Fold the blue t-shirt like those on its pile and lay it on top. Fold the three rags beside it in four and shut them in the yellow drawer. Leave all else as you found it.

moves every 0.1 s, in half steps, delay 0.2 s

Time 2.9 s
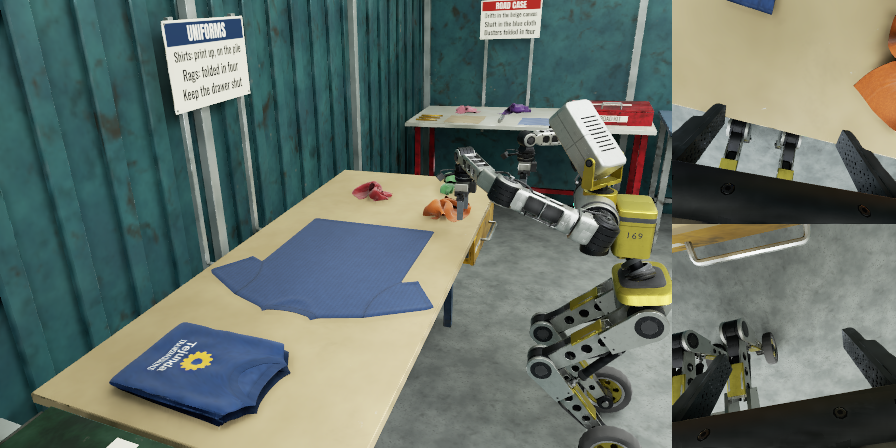C522 R682687777500600500536500593110e754637785 L606683713500600500536500593110e621640644

hold
R500498500 L500498500
R500490500e500490500 L500490500e500490500
R500480500e500480500 L500480500e500480500
R500472500e500470500 L500472500e500470500
R500464500e500464500 L500464500e500464500
R500456500e500458500 L500454500e500458500
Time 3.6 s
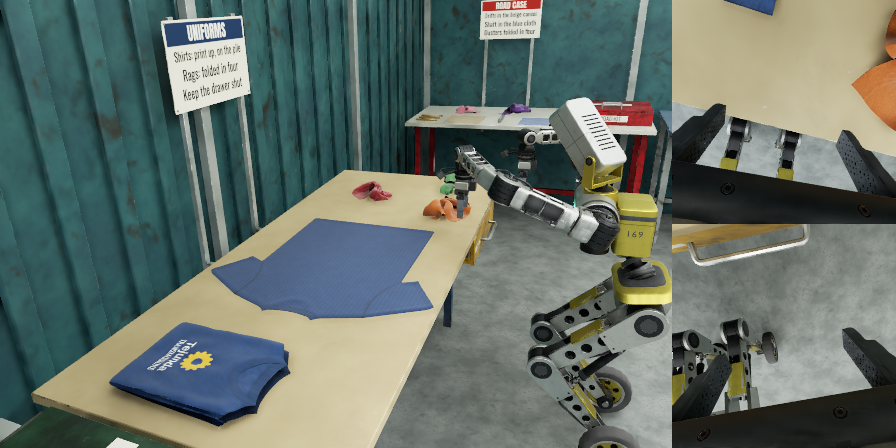C522 R682684777500600500536500593110e754633785 L606680713500600500536500593110e622636644

R500448500e500452498 L500448500e502454502
R500450500e500454498 L500450500e502454502
R500456500e500458500 L500456500e500458500
R500460500e500460500 L500460500e500458500
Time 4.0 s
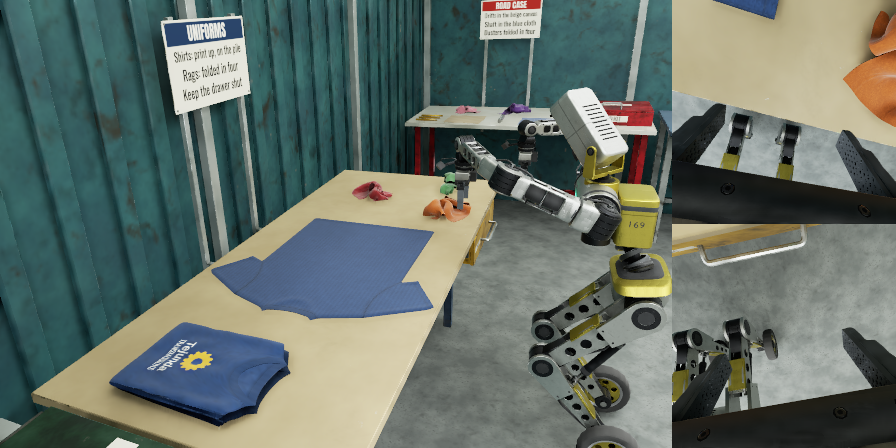C522 R682674777500600500536500593110e754624784 L606670713500600500536500593110e622626644

R500460500e500460500 L500460500e500460500
R500462500e500460500 L500462500e500460500
R500460500e500458500 L500460500e500460500
R500460500e500460500 L500460500e500460500
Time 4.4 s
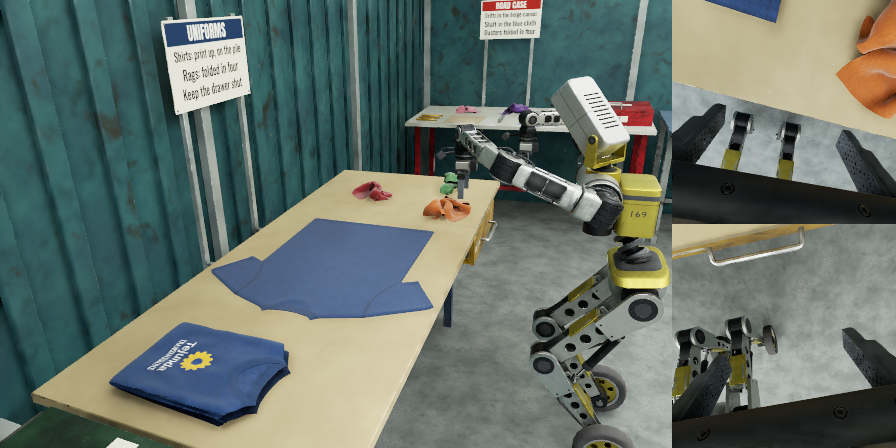C522 R682665777500600500536500593110e754615784 L606661713500600500536500593110e622617644

R500460500e500462500 L500462500e500460500
R500462500e500462500 L500464500e500462500
R500464500e500462500 L500462500e500462500
R500464500e500462500 L500462500e500462500
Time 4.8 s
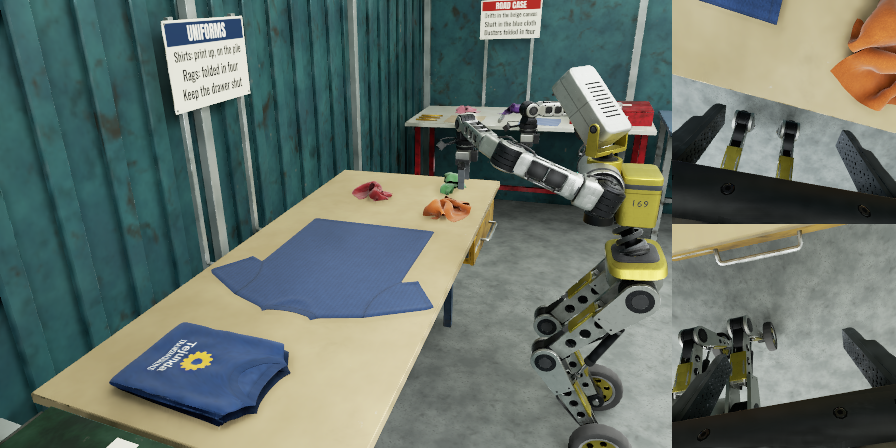C522 R682656777500600500536500593110e754606784 L606653713500600500536500593110e622609644

R500464500e500462500 L500462500e500462500
R500460500e500462500 L500460500e500462500
R500460500e500462500 L500462500e500462500
R500464500e500462502 L500464500e498464500
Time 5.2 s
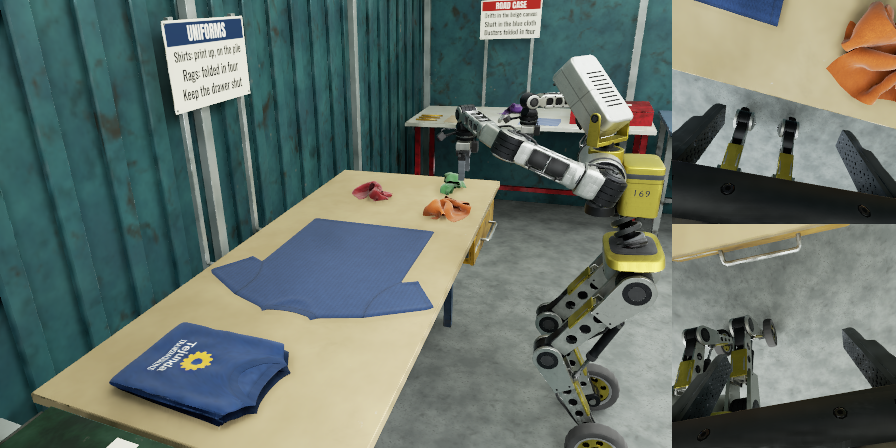C522 R682648777500600500536500593110e754598784 L606644713500600500536500593110e622600644

R500460500e500460500 L500460500e500460500
R500460500e500460500 L500460500e500460500
R500460500e500460500 L500460500e500460500
R500460500e500460500 L500460500e500460500
